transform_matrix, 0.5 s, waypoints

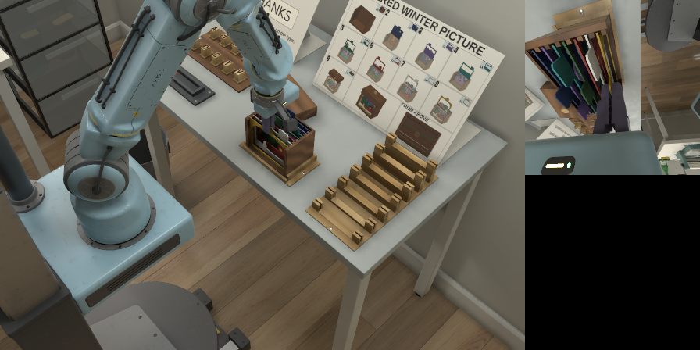R 441 -66 125, 0 0 -100, -100 0 0, 1. Camera -168 -731 1040, 42 48 -77, 74 -67 -1
matrix: 0.004 -1.000 0.002 0.441 -1.000 -0.004 0.004 -0.066 -0.004 -0.002 -1.000 0.125; gripper: 0.001

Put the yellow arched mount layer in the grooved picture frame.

matrix: 0.004 -1.000 0.002 0.441 -1.000 -0.004 0.003 -0.066 -0.003 -0.002 -1.000 0.124; gripper: 0.015
